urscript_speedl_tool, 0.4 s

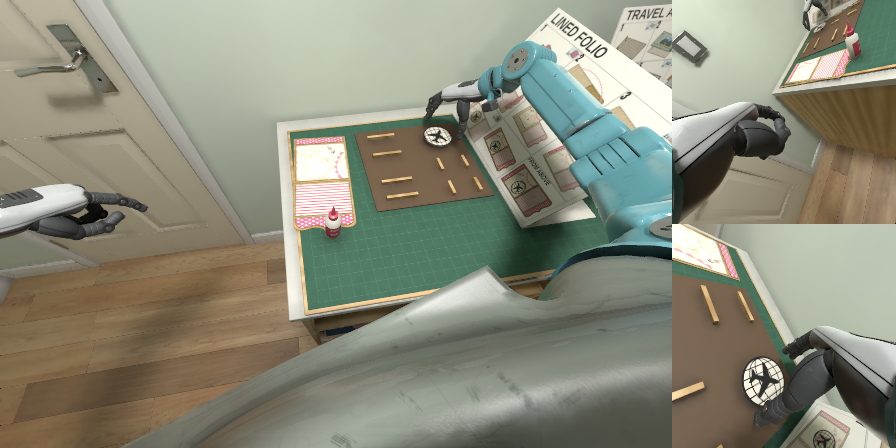R 296 467 587, 0 100 0, -64 0 77, 94, tips 15 -8 124, 21 101 126, 4 102 125. L -380 373 197, 2 100 4, -43 4 -90, 0, tips 32 -78 94, 29 -110 121, 5 -40 64. Base. Camera 531, 0 86 50, 100 0 0

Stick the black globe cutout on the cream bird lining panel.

speedl(in_tool([0.007, 0.002, 0.055, 0.00, 0.00, 0.00]), a=5) # right
rq_move(3) # right
set_thumb([0.000, 0.000, 0.000]) # right
set_index([0.000, 0.000, 0.000]) # right
set_middle([0.000, 0.000, 0.000]) # right
speedl(in_tool([0.000, 0.000, 0.000, 0.00, 0.00, 0.00]), a=5) # left
rq_move(255) # left
set_thumb([0.000, 0.000, 0.000]) # left
set_index([0.000, 0.000, 0.000]) # left
set_middle([0.000, 0.000, 0.000]) # left
set_base([0.000, 0.000, 0.000])
